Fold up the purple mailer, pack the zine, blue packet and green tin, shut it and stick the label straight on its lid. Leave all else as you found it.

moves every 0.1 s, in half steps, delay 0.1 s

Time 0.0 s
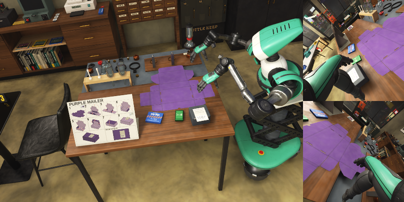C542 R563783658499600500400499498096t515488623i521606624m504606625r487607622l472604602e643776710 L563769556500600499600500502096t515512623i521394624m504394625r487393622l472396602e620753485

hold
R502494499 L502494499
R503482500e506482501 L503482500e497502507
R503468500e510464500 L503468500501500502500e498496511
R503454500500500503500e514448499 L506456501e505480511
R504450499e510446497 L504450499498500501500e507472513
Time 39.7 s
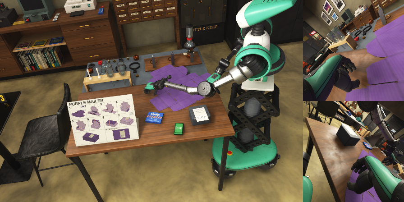C542 R577812595485598488424481438038t515520624i521573625m504573625r488574622l472576609e652771687 L465813609485598515572521434032t515477624i521430626m504430625r487429621l472427609e558756539

R500518497 L500518500
R501514502500500500500 L501512502
hold
hold
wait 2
Rt502499500 Lt501501500
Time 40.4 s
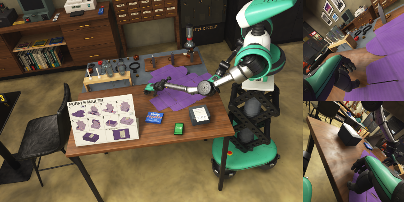C542 R577815594484598487424480438038t514521624i521573625m504573625r488574622l472576609e652773685 L465815608484598515572522434032t515477624i521430626m504430625r487429621l472427609e558756541

L499506498
Rt502499501
L500504500
R500502500t502499501 Lt501500501
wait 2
Rt502498500
R501504504498500501500 L504506495
R503504508497498502500 L511504487501498502500
R504504516497494502500 L513504483500496503500t501501500
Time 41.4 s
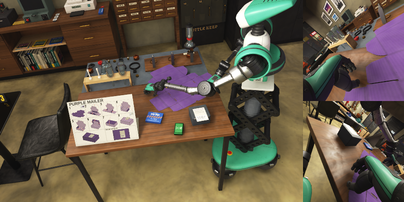C542 R577815595483598487424479438037t516521624i521573625m504573625r488574622l472576609e652772686 L465815608484598515572522434030t515475625i521430626m504430625r487429621l472427609e558757540

R507502527498492501500 L509504486500492500500t501503500
R507504534500490500500 L506504488500490500500t500504500
R507504537500490500500t498496501 L506504491500488500500
R505504538500490500500t497495501 L505504489500488500500t499504500
R504502536500490500500 L505504489499490498500t499505500
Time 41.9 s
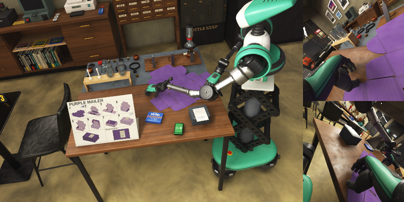C542 R579815601484597484430477433035t518523624i521573625m504573625r488574622l472576609e654766692 L467815605482597514577523440030t516475624i521430626m504430625r487429621l472427609e561760534

R504504536500488500500t496494500 L506504488499490498500
R505504534500488500500t496494500 L508504487500488500500t498505501
R503504532500490500500t496494500 L508506484500488500500
R504504529500490500500 L509506481500488500500t498505501
R504504522502490499500t496494500 L507506483
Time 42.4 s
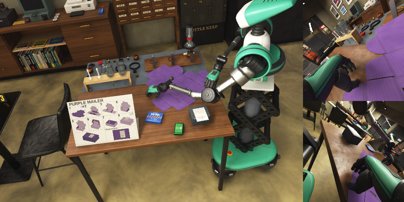C542 R580815609485597482437477426037t516521624i521573625m504573625r488574622l472576609e654757700 L469815602481597512582523448031t516475624i521430626m504430625r487429621l472427609e563763531

R501504514t497494501 L503506490499496498500
Rt497494501 Lt498506501
L500506497
hold
R499504508500498500500 L503506490498496501500
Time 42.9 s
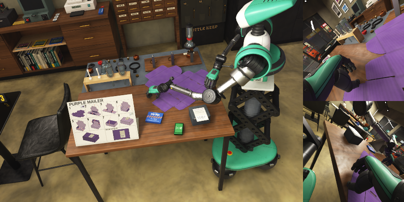C542 R581815611486597482439477424038t515521624i521573625m504573625r488574622l472576609e653754702 L469815600481597512584523450031t516476624i521430626m504430625r487429621l472427609e564764530

R500504520499492498500 L506506481498492501500
R499504530499488498500 L507506473497488500500t497506501
R501502536500486500500 L511506470499484498500
R501504539500484500500 L513506471500484500500
R500504537500484500500t498495500 L515506470500484500500
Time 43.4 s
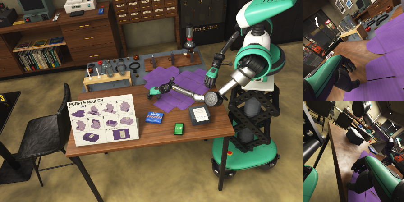C542 R581815616488597481446477419039t514519625i521573625m504573625r488574622l472576609e652748705 L471815595480597510588523458032t515477625i521430626m504430625r487429621l472427609e567766527

R496502535500484500500 L513504466499484498500
R493502535500484500500 L513504466499482498500
R492502533500484500500t499496500 L512506469498482501500t499505500
R492502533500484500500 L515506470498484501500t499504500
R490502534500482500500 L517504468499484498500
